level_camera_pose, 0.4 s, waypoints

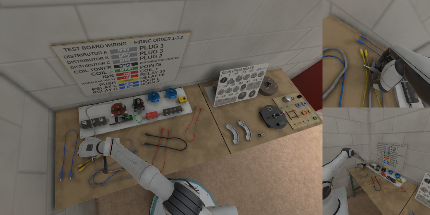R -319 979 137, -10 99 8, -99 -11 3, 11, tips 24 44 154, 25 90 157, 8 62 106, -14 57 94, -30 55 85. Base. Camera 989, 10 89 44, 99 -11 0
R420745284490599508401489503011t500500500i500500500m500500500r500500500l500500500 B500500500

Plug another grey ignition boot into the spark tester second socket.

R420745284490599508401489503002t500506500i500492499l501500500
